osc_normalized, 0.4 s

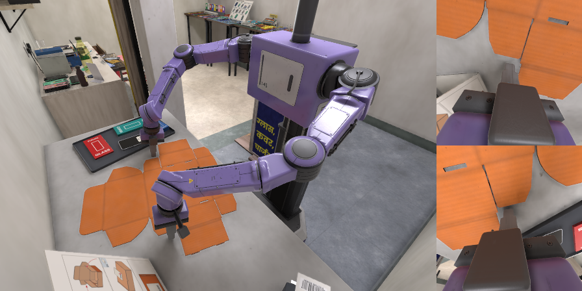R 568 -262 815, 13 -3 -99, 97 -21 14, 0. L 656 151 828, 12 -3 -99, -97 21 -13, 0. Base. Camera 724 529 1465, -42 -66 -63, -84 54 0

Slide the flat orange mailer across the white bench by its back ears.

[-0.002, 0.001, -0.002, 0.000, 0.000, 0.000, 1.00, -0.003, 0.000, -0.078, 0.000, 0.000, 0.000, 1.00, 0.000, 0.000, 0.000]
